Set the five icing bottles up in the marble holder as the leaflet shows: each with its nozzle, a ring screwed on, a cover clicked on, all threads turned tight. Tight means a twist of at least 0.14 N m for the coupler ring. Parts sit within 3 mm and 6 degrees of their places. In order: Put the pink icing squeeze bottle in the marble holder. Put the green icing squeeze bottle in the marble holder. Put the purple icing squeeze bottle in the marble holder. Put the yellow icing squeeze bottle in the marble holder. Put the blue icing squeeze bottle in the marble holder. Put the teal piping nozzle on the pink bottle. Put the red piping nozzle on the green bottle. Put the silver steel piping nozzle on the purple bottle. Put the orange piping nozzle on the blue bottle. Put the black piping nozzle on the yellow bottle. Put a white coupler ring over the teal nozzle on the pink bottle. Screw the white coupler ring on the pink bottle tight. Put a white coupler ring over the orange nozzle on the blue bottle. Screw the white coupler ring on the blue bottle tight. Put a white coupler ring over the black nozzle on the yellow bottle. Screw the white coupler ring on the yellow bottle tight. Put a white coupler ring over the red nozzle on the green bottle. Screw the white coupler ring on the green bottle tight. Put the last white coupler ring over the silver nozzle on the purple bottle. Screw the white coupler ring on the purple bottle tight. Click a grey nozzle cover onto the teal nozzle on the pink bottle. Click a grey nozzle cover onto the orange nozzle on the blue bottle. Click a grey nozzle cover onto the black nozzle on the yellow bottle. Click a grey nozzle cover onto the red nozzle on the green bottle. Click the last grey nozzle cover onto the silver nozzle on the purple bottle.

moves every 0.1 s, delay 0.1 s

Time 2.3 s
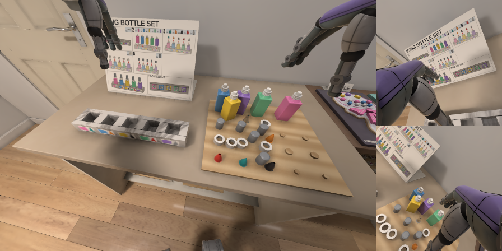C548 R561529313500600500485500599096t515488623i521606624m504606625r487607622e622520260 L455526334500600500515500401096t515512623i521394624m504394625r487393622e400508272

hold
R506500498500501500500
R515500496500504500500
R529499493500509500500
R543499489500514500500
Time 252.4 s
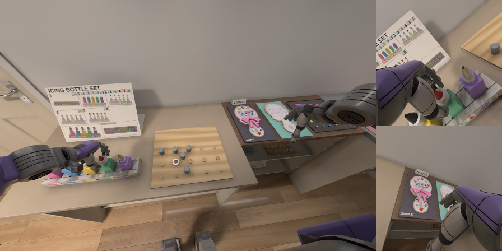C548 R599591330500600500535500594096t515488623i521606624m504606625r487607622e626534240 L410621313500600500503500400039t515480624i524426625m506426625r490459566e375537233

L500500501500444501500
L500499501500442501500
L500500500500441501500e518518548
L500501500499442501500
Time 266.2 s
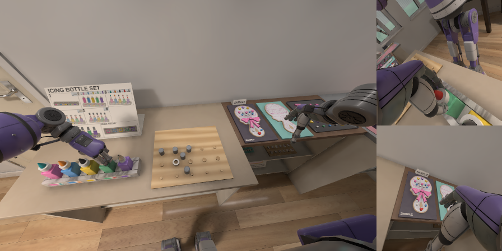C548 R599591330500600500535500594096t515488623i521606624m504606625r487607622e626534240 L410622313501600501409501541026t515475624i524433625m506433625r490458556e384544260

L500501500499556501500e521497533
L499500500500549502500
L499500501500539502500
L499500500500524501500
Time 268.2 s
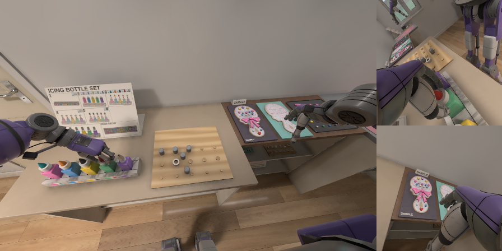C548 R599591330500600500535500594096t515488623i521606624m504606625r487607622e626534240 L410622314499600500400499491039t515481625i524426625m506426626r490460564e379541250

L500500499501454499500
L501500499501458500500
L501499500501465500500
L502499500501471499500
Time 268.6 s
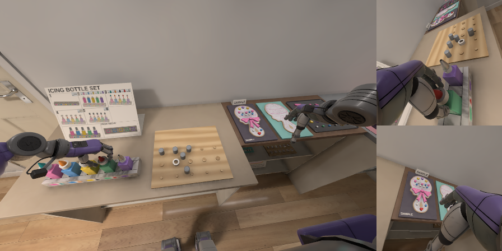C548 R599591330500600500535500594096t515488623i521606624m504606625r487607622e626534240 L410622313499600499428498430039t515481625i524426625m506426626r490460566e375538237

L501499500501474499500
L501500500500474499500
L501500500500472500500
L500500500500471500500
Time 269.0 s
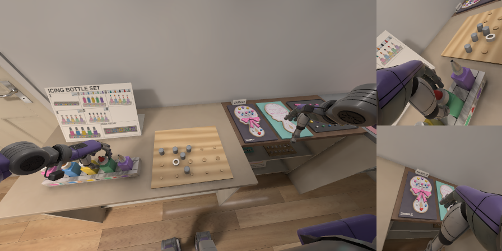C548 R599591330500600500535500594096t515488623i521606624m504606625r487607622e626534240 L410622313500600500461500408039t515481625i524426625m506426626r490460566e374537232

L500500501500471500500
L500500501500468500500
L500500501501458500500e503508516
L500499501501448501500
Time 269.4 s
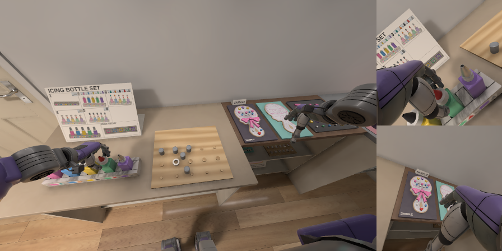C548 R599591330500600500535500594096t515488623i521606624m504606625r487607622e626534240 L410622313500600499503499400039t515481625i524426625m506426626r490460566e375539233

L500499501501443501500
L500500500500443500500
L500501500499443500500
L500501500499443501500e521520546
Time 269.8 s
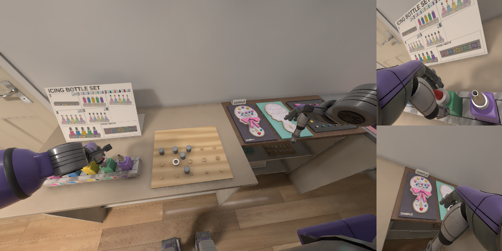C548 R599591330500600500535500594096t515488623i521606624m504606625r487607622e625534240 L410622313501600501571500430039t515481625i524426625m506426626r490460566e378546245

L501501500499443501500
L501500500499444500500
L501500499498452500500
L501500499498464500500
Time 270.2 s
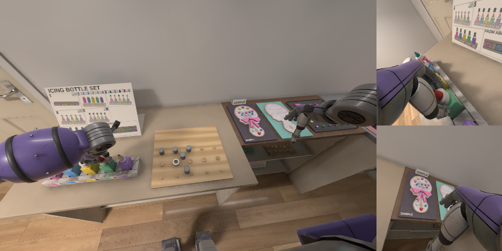C548 R599591330500600500535500594096t515488623i521606624m504606625r487607622e625534240 L410622314500600501600500504039t515481625i524426625m506426626r490460566e387554261

L501500500499480500500
hold
hold
Lt500499500m500501500
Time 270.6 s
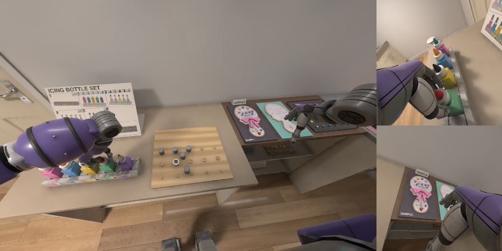C548 R599591330500600500535500594096t515488623i521606624m504606625r487607622e626534240 L410622313500600500593500537039t515481625i524426625m506426626r490460566e391557265

Lt500494500i500505500m500506500
hold
Lm500506500
Lt499495500i500505500m500506500
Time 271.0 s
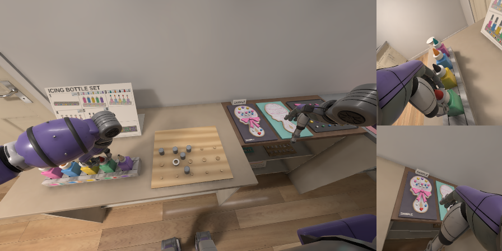C548 R599591330500600500535500594096t515488623i521606624m504606625r487607622e626534240 L410622313500600500593500536030t516476625i524430625m506431626r490460566e391557265

Lt499500500i499500500m500506500
Lt500492498i499503499m500504498
Lt502479494i498509498m499508496r500500498
Lt503474492i499511497m499510495r500500497
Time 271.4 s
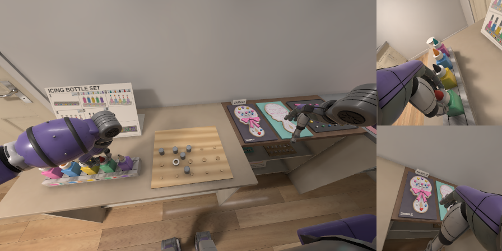C548 R599591330500600500535500594096t515488623i521606624m504606625r487607622e626534240 L410622313500600500593500536028t515475625i524432625m506433626r490460566e391557265

L500500500500507500500e497495499
L500500500500518500500t502476492i499513496m500512495r500500497
L499500500500533500500t502476492r500500497
L499500500500546500500t501475492
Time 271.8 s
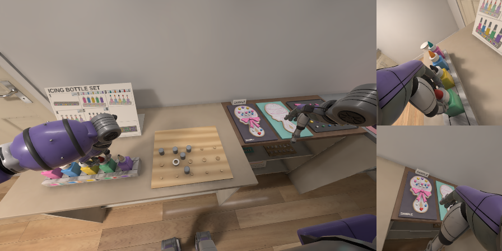C548 R599591330500600500535500594096t515488623i521606624m504606625r487607622e625534240 L410622313500600500598500520025t516473624i524432625m506434625r490460562e389556264

L500500500500554500500t502473491i498514496m500513495r500499497e479481469
L500500499500556500500t502470489i497515496m500515495
L500500499500557499500t503467487i497517495m499516493r500499497
L500501499500557499500
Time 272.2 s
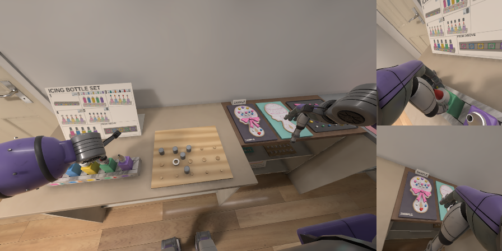C548 R599591330500600500535500594096t515488623i521606624m504606625r487607622e626534240 L410622314500600499584500446025t516473624i524433625m506434625r490459559e381549253

L500501500501557499500r500499498
L500500500501558499500
L500500500500550499500
L500500500500541499500e496485486
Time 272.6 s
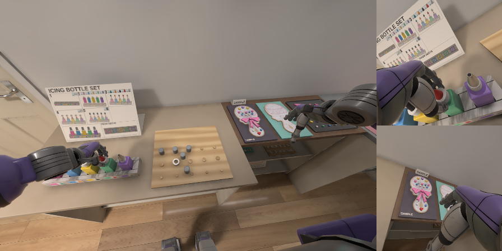C548 R599591330500600500535500594096t515488623i521606624m504606625r487607622e626534240 L410622314499600499519499402024t516473624i524433625m505434625r490458556e375541236

L500501500500534499500
L499501500500532499500
L499500500501530500500
L499501500501527500500t501468487m501515494r500499499
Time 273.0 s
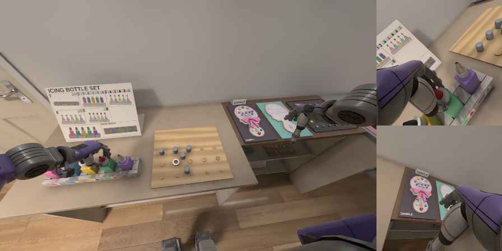C548 R599591330500600500535500594096t515488623i521606624m504606625r487607622e626534240 L410622313500600499470499405024t516473624i524432625m505434625r490458556e374537233

L499501500500526500500
L500500500500526500500
L500500500500530500500
L500500500500535500500
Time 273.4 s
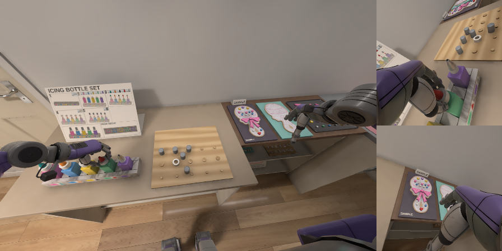C548 R599591330500600500535500594096t515488623i521606624m504606625r487607622e626534240 L410622313499600500438500422025t515473624i524433625m506434625r490457555e375536235

L501500500500539500500
L501500500500545500500
L501501500500552500500
L500501500500549500500
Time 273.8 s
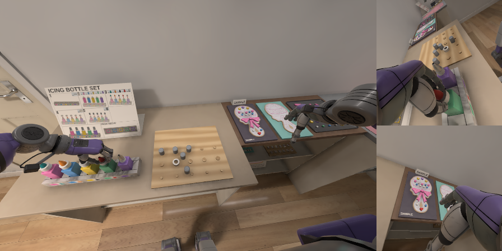C548 R599591330500600500535500594096t515488623i521606624m504606625r487607622e626534240 L410622313500600500404500471025t515473624i524433625m506434625r490457555e376539243

L500500500499541500500
L500500500499532501500
L500500500500524501500
L500500500500520501500
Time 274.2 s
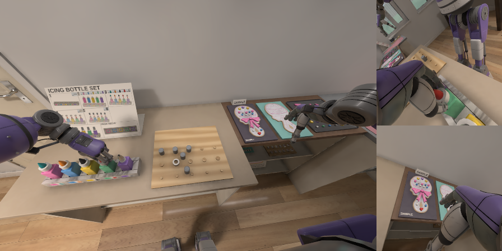C548 R599591330500600500535500594096t515488623i521606624m504606625r487607622e626534240 L410622313501600500403500524025t515473624i524433625m506434625r490457555e382543257

L500500500500519500500
L500500500500519500500
L500500500500519501500
L500501500500518501500
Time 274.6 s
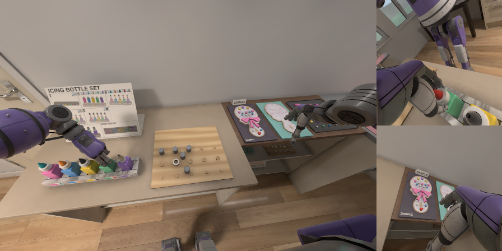C548 R599591330500600500535500594096t515488623i521606624m504606625r487607622e626534240 L410622313501600501413500550025t515473624i524433625m506434625r490457555e385545262

L500501500500518500500
L500500500499518500500e508498514
L500500500499518501500
L500500500500519501500
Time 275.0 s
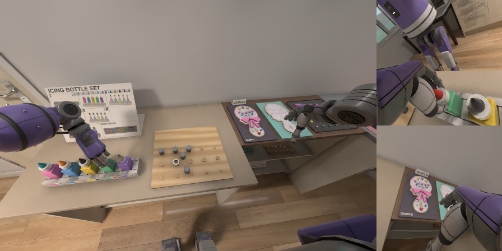C548 R599591330500600500535500594096t515488623i521606624m504606625r487607622e626534240 L410622313500600500429500570025t515473624i524433625m506434625r490457555e388545268

L500500500500519500500
L500501500500519500500
L500501500500519500500
L500501499500519500500e506495509
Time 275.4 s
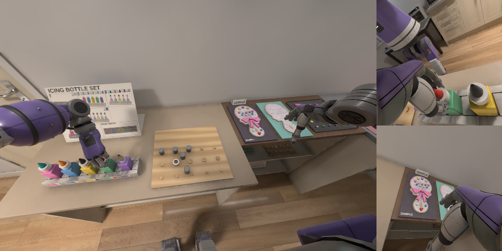C548 R599591330500600500535500594096t515488623i521606624m504606625r487607622e626534240 L410622313500600500450500587025t516473624i524432625m506434625r490457555e391545272

L500501499500519500500
L499500500500515500500
L499501499500510501500
L499501499500507501500
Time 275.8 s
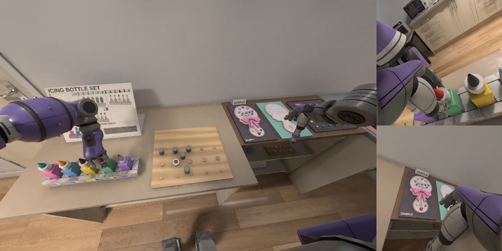C548 R599591330500600500535500594096t515488623i521606624m504606625r487607622e625534240 L410622314501600500472500596024t519473624i524432625m506435625r490457555e393544275

L499501499500507500500
L499501500499507500500
L499501500500506500500t496468487i498518494
L498501500500504500500
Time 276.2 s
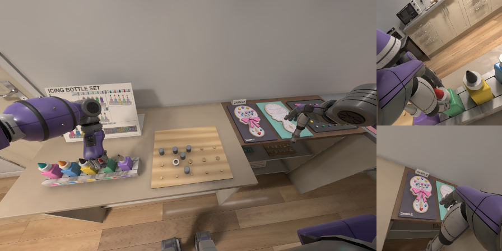C548 R599591330500600500535500594096t515488623i521606624m504606625r487607622e625534240 L410623314500600500481500598024t520473624i524432625m506435625r490457555e393544276

hold
hold
L500500500500500500500t494468487
hold
hold
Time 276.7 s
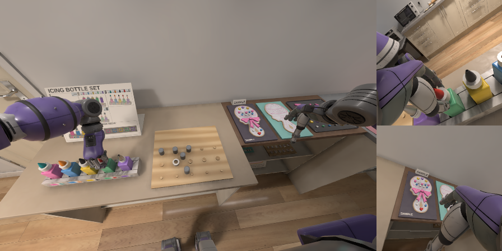C548 R599591330500600500535500594096t515488623i521606624m504606625r487607622e625534240 L410622314501600500483500598024t519473624i524432625m506435625r490457555e394544276

hold
L499500500500500500500t496476492i498513496m500511496
L499500499500499500500t498491498i499505499m500504499
Lt500501500i500499500m500499500
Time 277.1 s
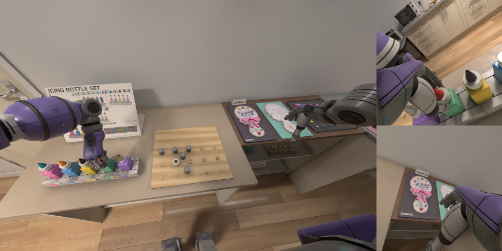C548 R599591330500600500535500594096t515488623i521606624m504606625r487607622e625534240 L410622314501600500482500598025t519473624i523432625m506435625r490457555e394544276

L499499499500499501500t500501500i500499500
L499491500500498501500t500501500i500498500m500498500
L501481500500493500500t500501500i500498500m500498500
L510470502500481499500t499505500i500495500m500494500r500501502
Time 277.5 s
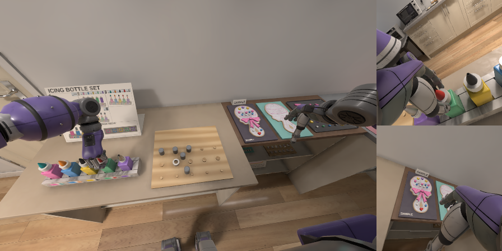C548 R599591330500600500535500594096t515488623i521606624m504606625r487607622e626534240 L410620313500600500479500598030t519476625i523430625m506432626r490457555e393543275

L521467502500468500500t498507500i500494500m500492500r500501505
L531473504500460500500t497505500i500496500r500501506e489490487
L537482504500457500500t497502500r500501505e489493486
L539490505500455499500r500501505e489497484
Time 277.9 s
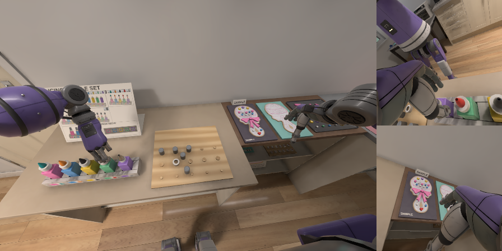C548 R599591330500600500535500594096t515488623i521606624m504606625r487607622e626534240 L420609315499600500437499578042t517482625i524425626m506425626r490458561e389539271

L538495505500455499500r500501504e488499481
L537499505500455499500r500501503e488499480
L536501504500456499500r500501502e489499480
L534502504501455499500e490498481
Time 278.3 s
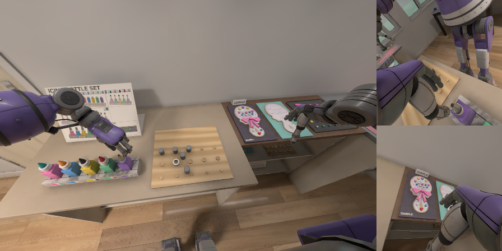C548 R599591330500600500535500594096t515488623i521606624m504606625r487607622e626534240 L435607316499600500403499525042t516482625i524425626m506424626r490460565e384537264

L533503504501456499500e492496485
L530504503501460499500e495496491
L526503503501466499500e498495497
L524503503501469499500e501497501
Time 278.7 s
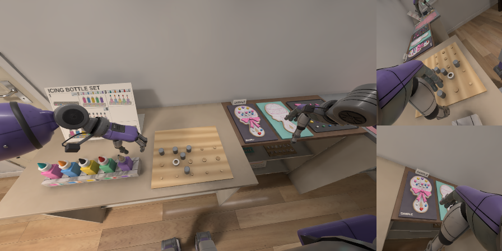C548 R599591330500600500535500594096t515488623i521606624m504606625r487607622e626534239 L448608317498600499406498467042t516482625i524425626m506424626r490460566e381536258

L523504502501470499500e503504504
L523505502501471499500
L524506502500469499500
L526506503500466500500
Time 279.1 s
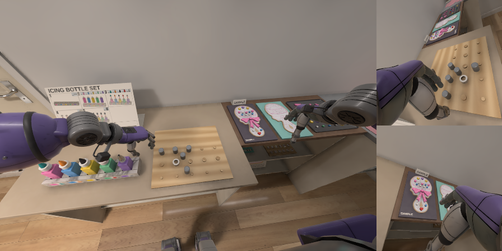C548 R599591330500600500535500594096t515488623i521606624m504606625r487607622e626534240 L457610319499600499428499431042t516482625i524425626m506424626r490460566e382537260

L529508504501462500500
L531511505501459500500
L533513505501456500500
L533517504501456500500e552541539
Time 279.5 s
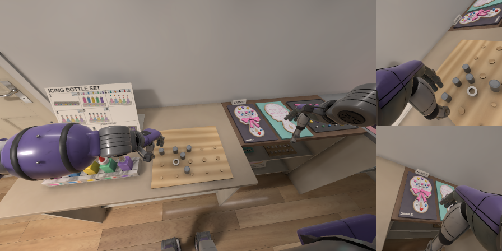C548 R599591330500600500535500594096t515488623i521606624m504606625r487607622e626534240 L469613320500600499475499403042t516482625i524425626m506424626r490460566e390549269

L533523504501455501500e561542536
L529529503500457501500e564542525
L525534502500458501500e562541514
L517533500500466501500
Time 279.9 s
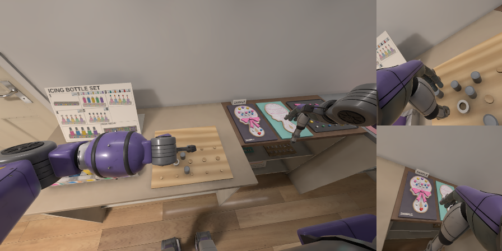C548 R599591330500600500535500594096t515488623i521606624m504606625r487607622e625534240 L482623322501600500536500407042t516482625i524425626m506424626r490460566e413566283

L509527499500476501500
L503519499500485501500
L501513500500491501500
L501507500500496500500
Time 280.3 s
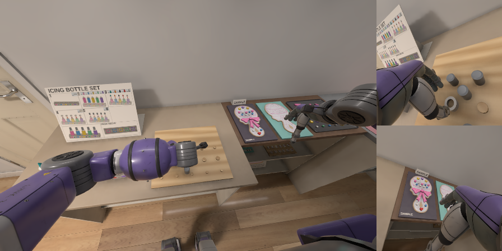C548 R599591330500600500535500594096t515488623i521606624m504606625r487607622e626534240 L485633322500600500564500423042t516482625i524425626m506424626r490460566e428577283

hold
hold
hold
L499508500
L499516500
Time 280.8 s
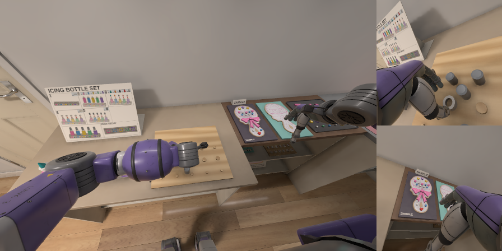C548 R599591330500600500535500594096t515488623i521606624m504606625r487607622e626534240 L485634322500600500565500424042t516482625i524425626m506424626r490460566e430578283

L500522499
L500523500
L500520500e504504498
L500514500500500500500
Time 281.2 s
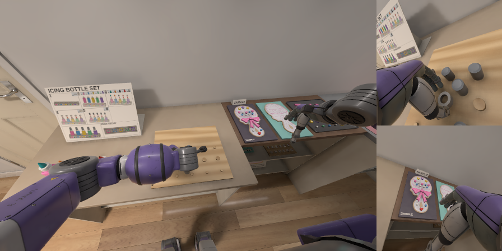C548 R599591330500600500535500594096t515488623i521606624m504606625r487607622e626534240 L485642322500600500565500424042t516482625i524425626m506424626r490460566e431581281

hold
hold
L500500500
hold
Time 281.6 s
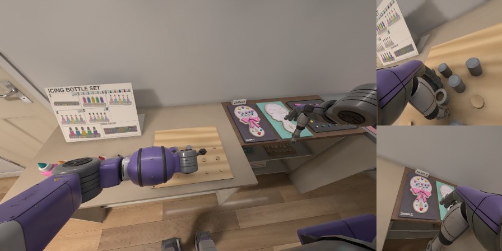C548 R599591330500600500535500594096t515488623i521606624m504606625r487607622e626534240 L485646322500600500565500424042t516482625i524425626m506424626r490460566e431582280

Lt499497500i500503500m500503500
Lt499494500i500505500m500505500
Li500505500m500505500
Lt500495500i500505500m500506500
Lt500495500i500505500m500506500
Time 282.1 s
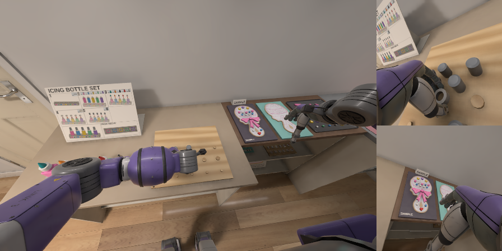C548 R599591330500600500535500594096t515488623i521606624m504606625r487607622e626534240 L485646322500600500565500424032t515477625i524429626m506429626r490460566e431582280

Lt500495500i500506500m500506500
Lt500499500i500501500m500501500
Lt501492498i500503499m500503498r500500499
Lt501485496i499506498m500506497r500500497
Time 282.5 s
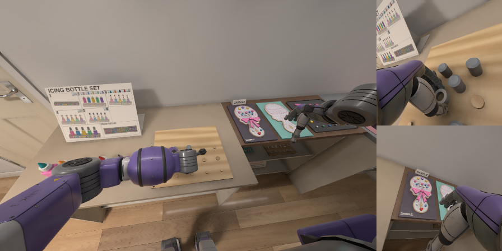C548 R599591330500600500535500594096t515488623i521606624m504606625r487607622e626534240 L485645322500600500565500424029t515476625i524432626m506432626r490460566e431582280

Lt502480494i499508497m500509496
L500498500t502482495i499508498r500500497
L500491500500499500500i499509498m500510497r500500497
L499481500500497500500
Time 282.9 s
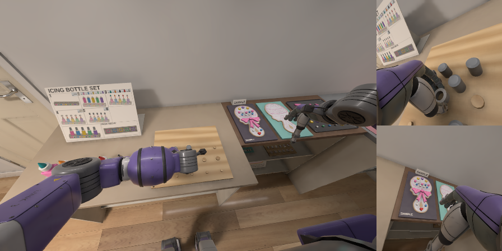C548 R599591330500600500535500594096t515488623i521606624m504606625r487607622e626534240 L485645322500600500565500424026t515474624i524432625m506432625r490460563e431581280

L493467499500492500500r500500497
L485456498499486500500e491489506
L474455497499482500500r500499497e484475514
L465459497500479500500e477451526
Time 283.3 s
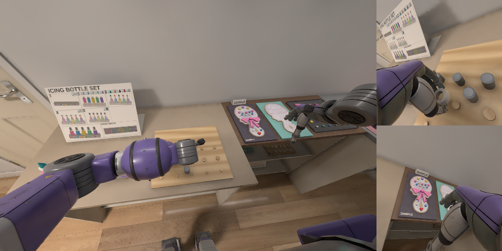C548 R599591330500600500535500594096t515488623i521606624m504606625r487607622e626534240 L481631321501600500575499434026t515474624i524433625m506432626r490460559e429579282

L456462495500475501500e471438526
L450465494499472501500r500499498e469441516
L446468493498471500500e466451503
L444473493498472500500e465461493
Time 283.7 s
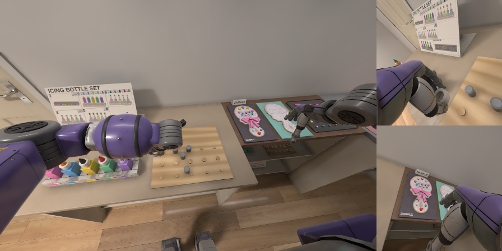C548 R599591330500600500535500594096t515488623i521606624m504606625r487607622e625534240 L463615319500600501594500465026t515474624i524433625m506432626r490459557e418558290

L442476493499473501500r500498499e465460488
L441479493499474501500e466455485
L446489494499477500500e471462483
L454499495499482500500e476480482
